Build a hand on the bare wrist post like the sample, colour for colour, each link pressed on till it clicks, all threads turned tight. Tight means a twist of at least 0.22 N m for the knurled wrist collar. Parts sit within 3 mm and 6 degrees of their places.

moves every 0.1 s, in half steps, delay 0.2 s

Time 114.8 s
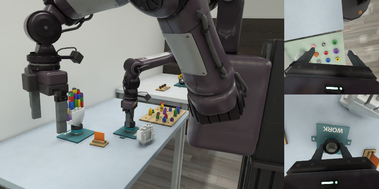C514 R484601515499600500477500403052e548512547 L442547375500600500576500435110e502474328

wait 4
R502498500500500500511
hold
hold
hold
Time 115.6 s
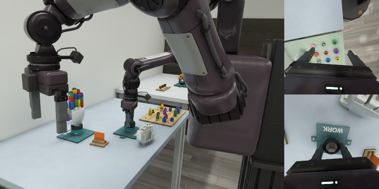C514 R484601515499600500477500403052e548512547 L442547375500600500576500435110e501474328

hold
hold
hold
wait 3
R504500499500488498500
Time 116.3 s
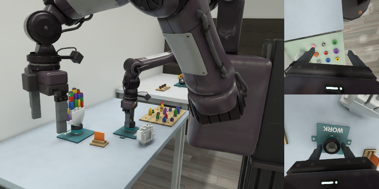C514 R484601516499600500477500403063e548512547 L442547375500600500576500435110e501474328

R508500500500466498500
R508498500500440500500
R504498501500416500500
R502498500500402500500e497488497
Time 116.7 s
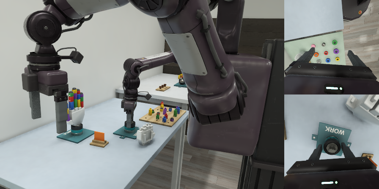C514 R485602516500600500495500400063e548512547 L442547375500600500576500435110e501474328

R502498498500396500500
R502498498500396500500
R502500498500396500500e495492497
R502500500500396500500
